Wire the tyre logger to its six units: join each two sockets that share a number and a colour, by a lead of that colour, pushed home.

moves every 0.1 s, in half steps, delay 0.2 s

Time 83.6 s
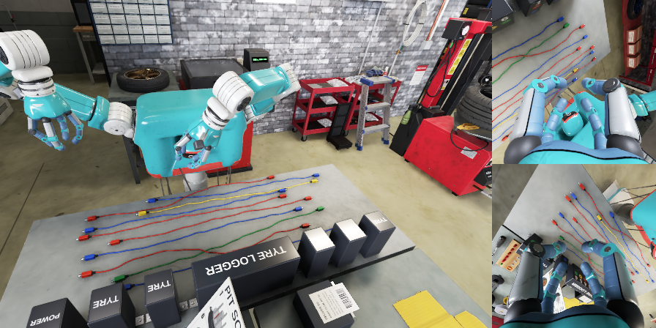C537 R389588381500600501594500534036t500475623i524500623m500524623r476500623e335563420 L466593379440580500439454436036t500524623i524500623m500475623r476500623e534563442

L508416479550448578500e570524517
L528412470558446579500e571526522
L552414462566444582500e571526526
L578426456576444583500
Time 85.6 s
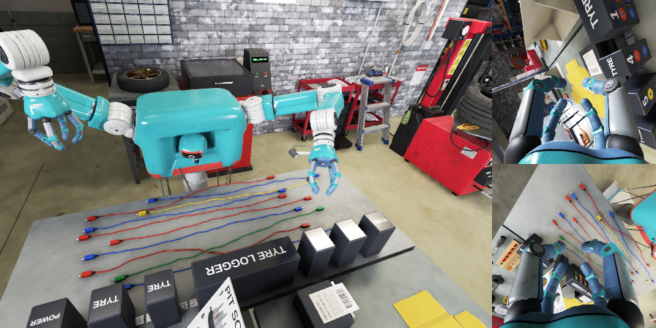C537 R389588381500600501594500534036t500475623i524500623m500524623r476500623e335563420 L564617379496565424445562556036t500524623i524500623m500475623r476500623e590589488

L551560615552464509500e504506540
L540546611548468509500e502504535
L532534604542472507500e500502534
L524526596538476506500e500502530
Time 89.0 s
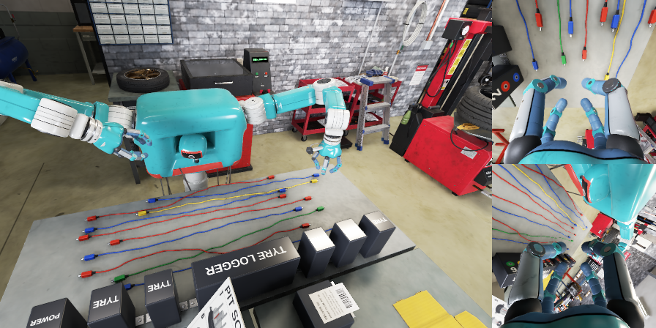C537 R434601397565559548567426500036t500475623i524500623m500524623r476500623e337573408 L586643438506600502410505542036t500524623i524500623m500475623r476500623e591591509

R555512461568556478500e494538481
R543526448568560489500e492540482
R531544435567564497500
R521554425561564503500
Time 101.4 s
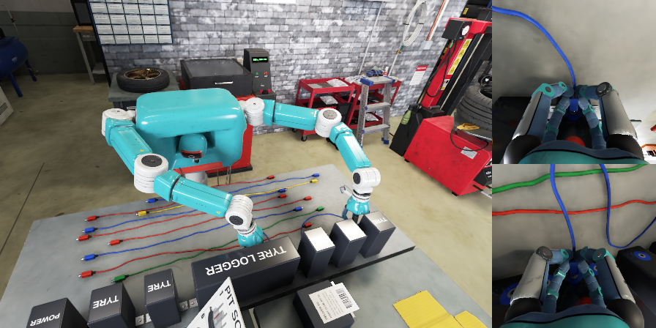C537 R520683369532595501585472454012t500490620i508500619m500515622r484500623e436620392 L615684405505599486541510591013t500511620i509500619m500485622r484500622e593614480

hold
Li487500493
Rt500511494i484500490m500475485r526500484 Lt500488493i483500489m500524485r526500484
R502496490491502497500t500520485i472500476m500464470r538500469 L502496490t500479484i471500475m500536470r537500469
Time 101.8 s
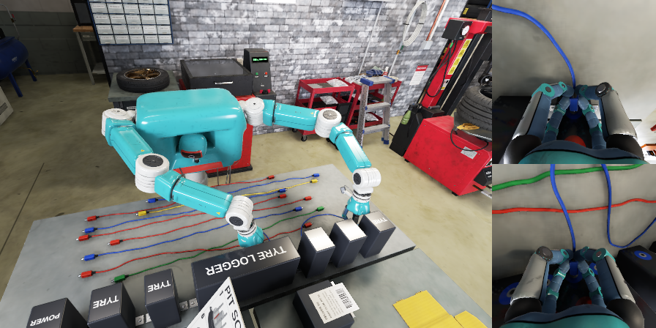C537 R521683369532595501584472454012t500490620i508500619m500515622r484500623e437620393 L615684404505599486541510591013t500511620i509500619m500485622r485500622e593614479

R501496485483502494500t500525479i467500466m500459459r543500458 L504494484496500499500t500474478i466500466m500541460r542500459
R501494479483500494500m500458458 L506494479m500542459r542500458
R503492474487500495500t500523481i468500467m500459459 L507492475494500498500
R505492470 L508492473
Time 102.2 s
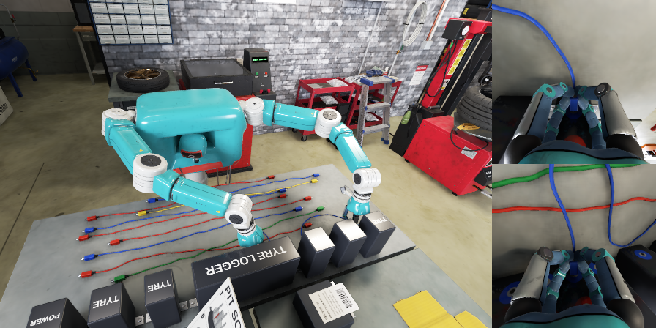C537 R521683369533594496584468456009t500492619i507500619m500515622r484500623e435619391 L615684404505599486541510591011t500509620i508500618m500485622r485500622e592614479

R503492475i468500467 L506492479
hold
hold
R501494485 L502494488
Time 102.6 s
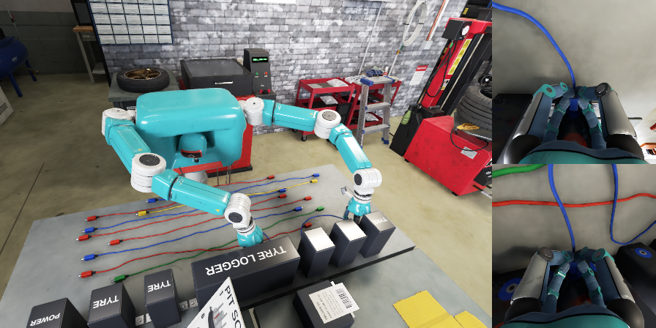C537 R521683367535594493584466457009t500492618i507500619m500514623r484500623e435619391 L616684403506599486541510591011t500509619i507500618m500485622r485500622e592615477

R500496496 L499496497
R497498501 L497498501
R499498504 L499498504
R499498504496500499500
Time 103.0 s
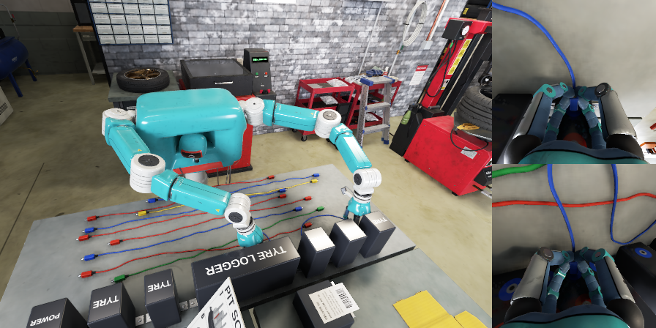C537 R521683368535593492583465457009t500492618i507500619m500514623r484500623e434619390 L616684403506599485541511590011t500509619i507500618m500485622r485500623e592614479

hold
hold
Rt500522482i469500469m500459460r542500459 Lt500476480i468500468m500541459r542500458
Rt500514489i477500480m500467473r534500472 Lt500484488i476500481m500534473r534500472
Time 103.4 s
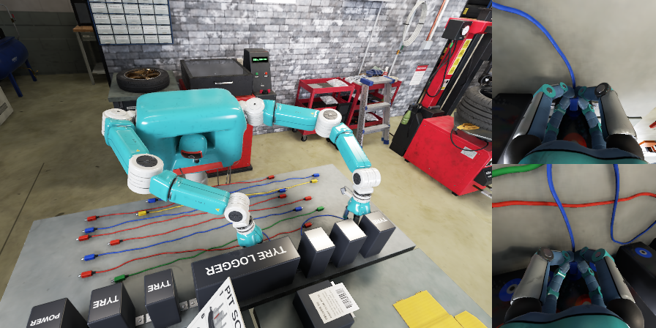C537 R521683368536593491583464458009t500492618i507500619m500514623r484500623e433618389 L616684403506599484541512590010t500509619i507500618m500485622r485500623e593614480

Rt500497500i498500497m500489492r512500492 Lt500501499i497500498m500512492r512500492
Rt500485504i516500504m500508500r493500499 Lt500514504i515500505m500493500r493500500
Rt500483505i519500505m500511501r490500500 Lt500516504i518500505m500490501r490500501
Rt500483505i521500506m500512501r490500501 Lt500516504i520500505m500489501r489500501
Rt500494502i511500503m500508501 Lt500506501i510500502m500492501
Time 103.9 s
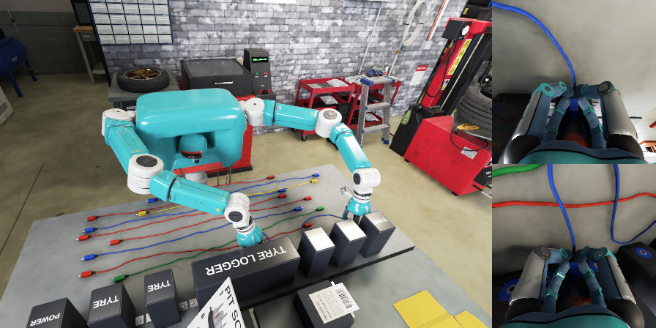C537 R521684368536593491583464458020t500484620i512500620m500517622r482500622e433618389 L616684403506599484541512590020t500516621i513500620m500482622r482500622e593614480

Ri503500500m500502500r498500500 Lt500501500i503500500m500497500r498500500
Ri498500500 Li499500500
Rr501500500 Lt500499500
Rm500499500 L497496501r501500500
R499494504 L497494503m500500501
R495488509500502500500 L497488508
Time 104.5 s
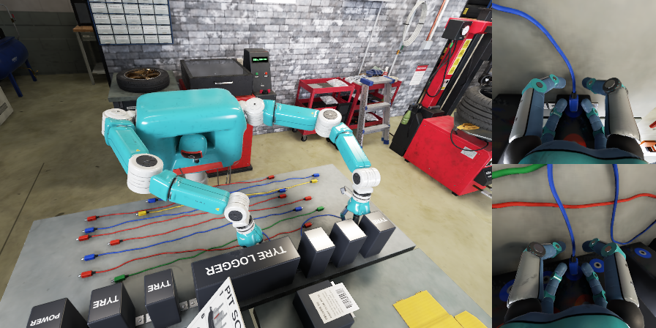C537 R521683368536593491583464458038t500474624i525500624m500526623r475500623e433618389 L616684403506599484541512590037t500525623i525500623m500475623r474500623e593614480

R489474517501508503500e489468494 L493476519500494500500
R476464523501514503500 L487466525500486500500m500501500
R446466520500524504500 L473468526502478501500
R416480509500530506500 L461476524501470503500
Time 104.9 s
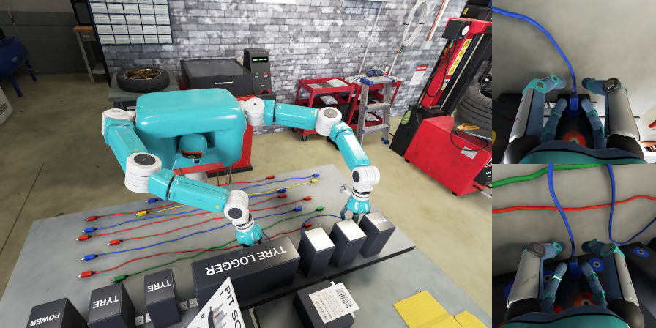C537 R520681369535593490582465456037t500475624i525500624m500525623r475500623e432615388 L615682405506599484540512591037t500525623i525500623m500475624r475500623e593613483

R399488501502534507500 L454486519501466503500
R396494498504534508500e429458474 L455492518501466503500
R394496497504534508500 L455496518502466501500e500488506
R394496497504534508500 L455496518502466501500e499488502
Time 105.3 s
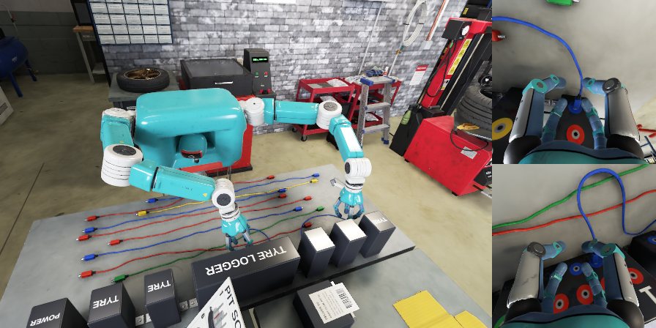C537 R504677372529594484573468439037t500475624i525500624m500525623r475500623e420605382 L608677410509599487520512597036t500525623i525500623m500475624r475500623e594608488

R394496497504534508500 L454496515501466503500e499490502
R395496495504534508500 L454496515500466504500
R395498495504534508500 L454496515501466503500
R394498497506534507500 L454496515501466503500
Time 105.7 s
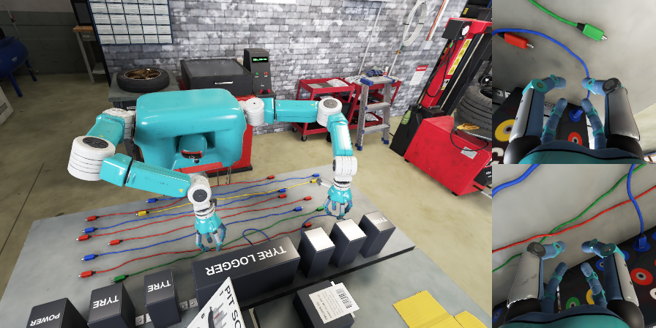C537 R481677371520596481556473422037t500475624i525500624m500525623r475500623e405597378 L598677413511599490495510599036t500525623i525500623m500475624r475500623e594606489

R394496497506534507500 L454496515501466503500
R395496495506534507500e426484505 L456496516501466503500
R395496495504534506500e422484510 L456498516501466503500
R395496495505534504500e420490513 L454498515501466503500
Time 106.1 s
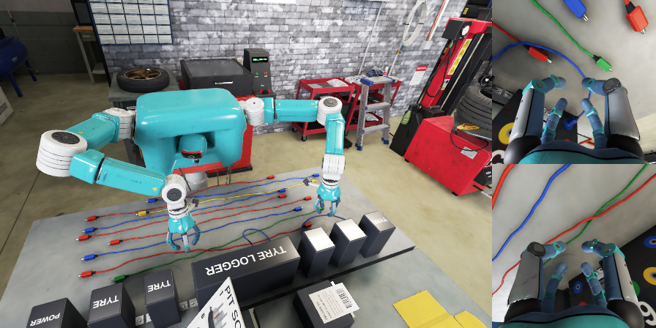C537 R458676370510598481536478409037t500475624i525500624m500525623r475500623e388593377 L589676416511599494470509595036t500525623i525500623m500475624r475500623e594605489

R395498495507534505500e415492518 L453498517501466503500
R395498495507534505500e417492523 L454496515500466504500
R395496495507532505500e415496528 L454496515500466504500
R395496495508532503500e415496535 L454496515499464502500
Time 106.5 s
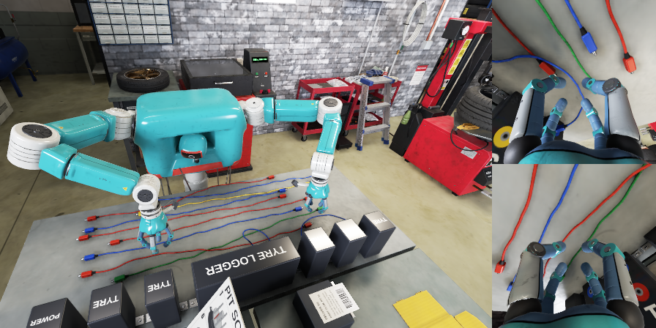C537 R435676368502599483512483402037t500475624i525500624m500525623r475500623e370591380 L579676419511599498447508585036t500525623i525500623m500475624r475500623e594605488

R395498495508534503500e420498539 L456496516499464502500
R395496495508534503500e422498544 L456496516499466502500
R395496495508534503500 L456500516500466504500
R398498494508532503500 L458502515500468504500
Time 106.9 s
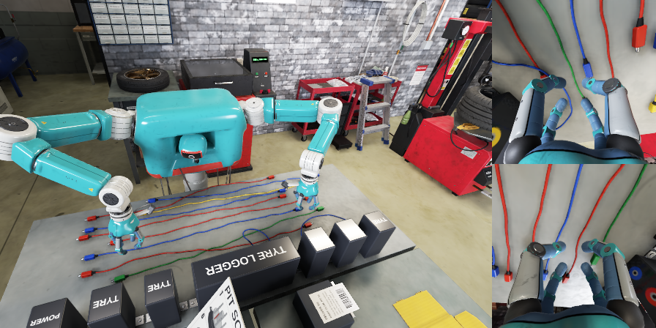C537 R412676367497599489488488401037t500475624i525500624m500525623r475500623e352590387 L569676422509600500427507568036t500525623i525500623m500475624r475500623e594605487

R418506497506526500500 L465508513499472502500
R445514499504522500500 L478512509499478502500
R471518498502516501500 L490518505499486502500
R490520498502508501500 L497518503500492500500
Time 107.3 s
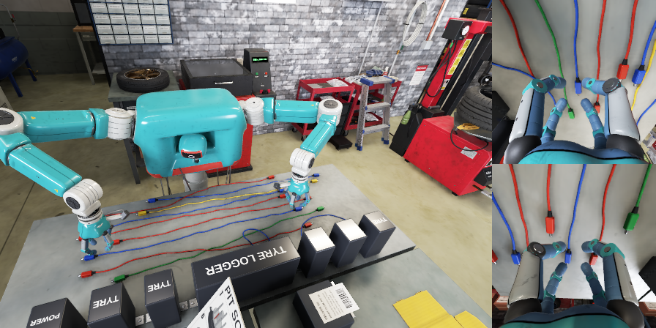C537 R392677367494600495466494406037t500475624i525500624m500525623r475500623e337591397 L561677425507600502413506550036t500525623i525500623m500475624r475500623e593606485

R498514499502504501500 L497514501500496500500
R499508502 L497506501500498500500
L500502500
hold
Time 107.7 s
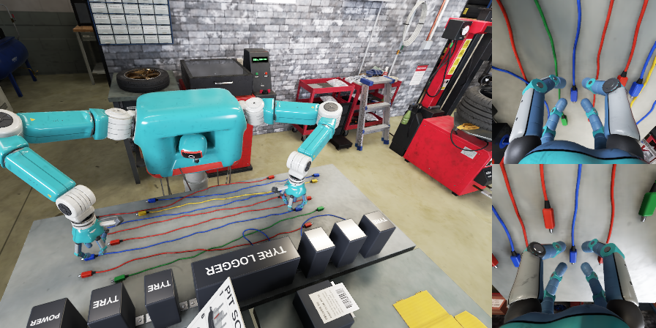C537 R388681366494600498458495409037t500475624i525500624m500525623r475500623e336592397 L559681426507600502410505543036t500525623i525500623m500475624r475500623e593608484

hold
L499496502
R500500500 L501498503
R496510500 L511508504
R492522499 L519518507500502500500
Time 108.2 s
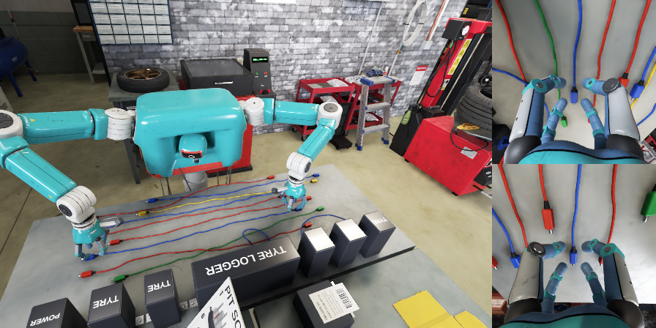C537 R388682366494600498458495409037t500475624i525500624m500525623r475500623e336593397 L559682426507600502410505543036t500525623i525500623m500475624r475500623e593608484

R494526500 L517524506500504500500
R497526501 L509528503
R500520500 L504524501
R497514501 L501516503
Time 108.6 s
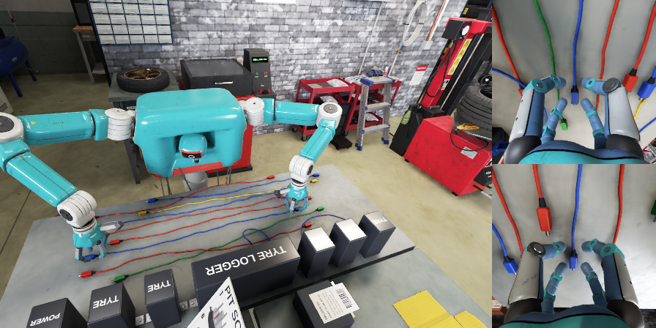C537 R387687366494600498458495409037t500475624i525500624m500525623r475500623e336594396 L562686426507600502410505544036t500525623i525500623m500475624r475500623e594609485

R497506501 L499508502
R499502502 L499502502
L499500502
hold
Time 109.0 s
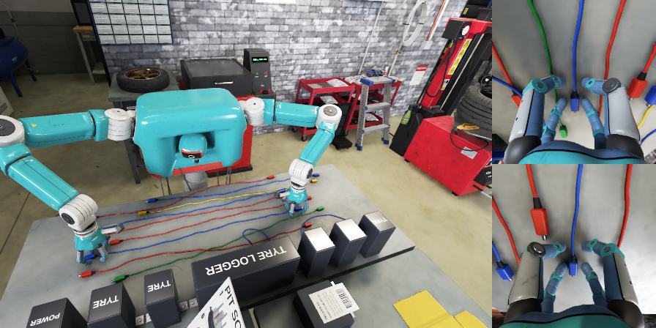C537 R387690366494600498458495409037t500475624i525500624m500525623r475500623e337596395 L563690426507600502410505544036t500525623i525500623m500475624r475500623e594612485

Rt500501500i501500500
hold
Rt500505500i495500500m500496500r504500500 Lt500496500i496500500m500505500r504500500
Rt500512500i489500500m500488500r512500500 L499498502t500488500i488500500m500512499r512500500
R498498499t500508500i493500500m500492500r508500500 Lt500490500i490500500m500509499r510500500
Rt500507497i490500496m500490496r510500496 L501496503t500494498i490500497m500510496r509500497
Rt500511494i483500491m500483491r517500491 Lt500491494i485500491m500517491r516500491
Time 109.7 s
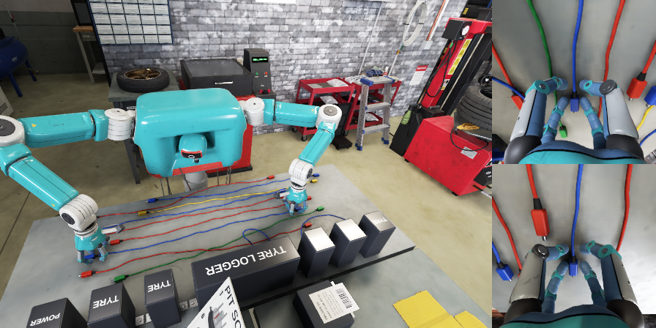C537 R387690366494600498458495409024t500482624i519500624m500519624r481500624e337596395 L562690427507600502410505544023t500518623i519500624m500481624r481500624e594612485

Rt500514492i480500488m500479488r521500488 Lt500489493i482500489m500521488r520500488
Rt500510494i485500491 Lt500490495m500521489r520500489
hold
Rt500506497i490500495m500484492r517500492
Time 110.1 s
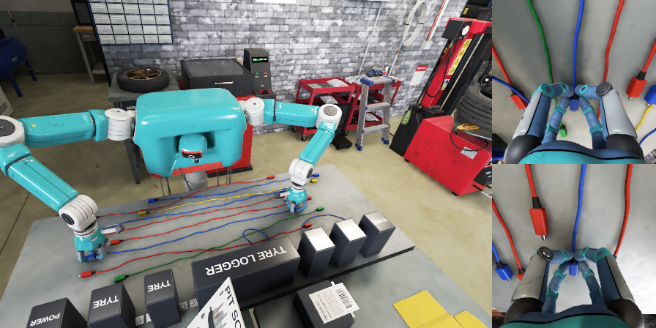C537 R386690366494600498458495409012t500490620i509500619m500515622r484500622e337596395 L563690427507600502410505544013t500511620i509500619m500485622r484500622e594611485

R500494500t500504499i493500497m500487494r514500494 L500494500
R503482491498492499500t500504498e504486501 L503474492500506500500t500491495
R507468481497482501500i492500496 L504454482500514500500e499476497
R514466480499474502500t500506497m500486493r515500493e510488495 L491444473500524500500e494474481
